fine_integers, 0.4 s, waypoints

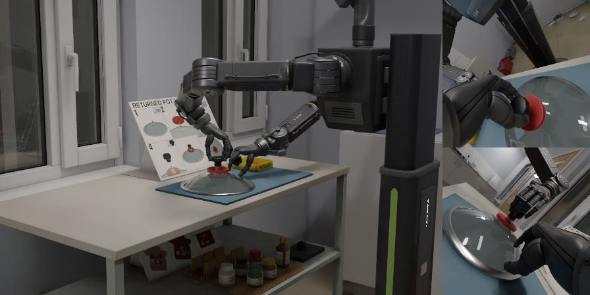R 477 47 44, 25 47 -85, 40 75 53, 19, tips 13 17 105, 13 62 105, 5 36 62, -8 34 55, -18 32 50. L 475 144 105, 0 0 -100, 77 63 0, 35, tips 14 -15 105, 18 -63 105, 3 -63 106, -11 -55 101, -23 -58 92. Base. Camera -732 1701 494, 60 -78 -18, -79 -61 0
47661,4739,4392,6985,28145,8046,1941,1267,1698,10467,1276,6177,10517,546,3622,6215,-822,3372,5535,-1761,3241,5004,47501,14410,10534,-13431,-28378,-4,3526,1355,-1516,10467,1790,-6285,10549,314,-6319,10565,-1082,-5458,10147,-2291,-5804,9204,0,0,0

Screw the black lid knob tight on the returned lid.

47666,4882,4207,6982,28121,8118,1949,1338,1634,10512,1274,6172,10515,544,3638,6162,-825,3377,5532,-1738,3234,5009,47419,14339,10455,-10828,-29449,-4,4187,1384,-1130,10472,1781,-6722,10539,314,-6746,10550,-1085,-5959,10149,-2290,-6294,9203,-9,14,2
